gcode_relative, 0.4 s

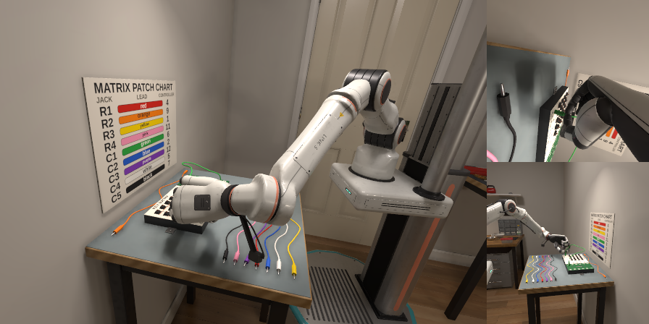R 711 320 64, 20 -84 -50, 97 23 0, 0, tips 24 54 155, 27 76 157, 9 62 101, -14 57 90, -30 56 82. Base. Camera 587 861 413, 0 -94 -34, -100 -3 9

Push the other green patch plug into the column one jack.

G91 G1 X-2.0 Y-1.6 Z-9.4 A-0.5 B0.5 C0.2 S0.0
M100 (thumb) 1.2 1.7 -1.6
M100 (index) 0.7 -2.2 -1.8
M100 (ring) -0.1 0.9 -2.1
M100 (little) 0.4 0.0 -1.6
